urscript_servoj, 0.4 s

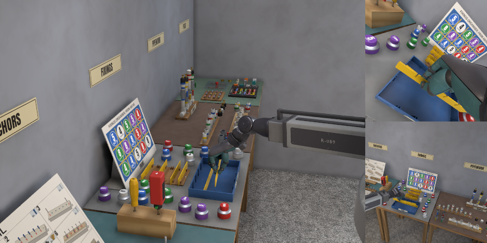R joints 14 83 42 23 -51 -38, 656 -75 892, 1 1 -100, 96 27 1, 0, tips 15 41 122, 23 54 121, 6 55 123, -8 29 64, -17 31 57. Torso joints 657. Base. Camera 157 1202 1639, 42 -83 -36, -89 -45 -1
servoj([0.2373, 1.4435, 0.042, 0.3970, -0.8959, -0.6701])
rq_move(255)
set_thumb([0.015, 0.041, 0.122])
set_index([0.023, 0.054, 0.121])
set_middle([0.006, 0.055, 0.123])
set_ring([-0.008, 0.029, 0.064])
set_little([-0.017, 0.031, 0.057])
set_torso([0.657])
set_base([0.000, 0.000, 0.0000])

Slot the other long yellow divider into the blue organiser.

servoj([0.2629, 1.4223, 0.039, 0.3778, -0.8739, -0.6570])
set_thumb([0.016, 0.054, 0.116])
set_index([0.022, 0.049, 0.119])
set_middle([0.005, 0.049, 0.120])
set_little([-0.016, 0.031, 0.057])
set_base([0.000, 0.000, 0.0003])
